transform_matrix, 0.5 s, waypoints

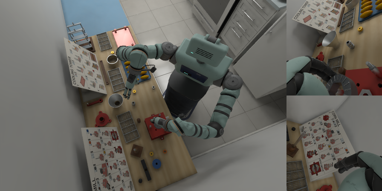R 517 -218 358, 0 0 -100, 100 0 0, 81, tips 13 -10 103, 18 89 104, 3 90 105. L 553 -21 169, 0 0 -100, -13 99 0, 50, tips 13 -8 104, 18 -70 105, 4 -71 105. Base. Camera 743 21 1047, -31 -24 -92, -55 83 -3
right matrix: 0.000 1.000 -0.002 0.517 1.000 0.000 0.001 -0.218 0.001 -0.002 -1.000 0.358; gripper: 0.081; thumb: 0.013 -0.010 0.103; index: 0.018 0.089 0.104; middle: 0.003 0.090 0.105
left matrix: -0.991 -0.130 0.002 0.553 -0.130 0.991 0.005 -0.021 -0.003 0.005 -1.000 0.169; gripper: 0.050; thumb: 0.013 -0.008 0.104; index: 0.018 -0.070 0.105; middle: 0.004 -0.071 0.105
base: 0.000 0.000 0.000

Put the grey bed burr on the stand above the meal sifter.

right matrix: 0.000 1.000 -0.001 0.517 1.000 0.000 0.000 -0.218 0.000 -0.001 -1.000 0.358
left matrix: -0.993 -0.117 0.003 0.538 -0.117 0.993 0.007 -0.027 -0.003 0.007 -1.000 0.126; gripper: 0.035; thumb: 0.014 -0.031 0.100; index: 0.017 -0.056 0.104; middle: 0.004 -0.062 0.104
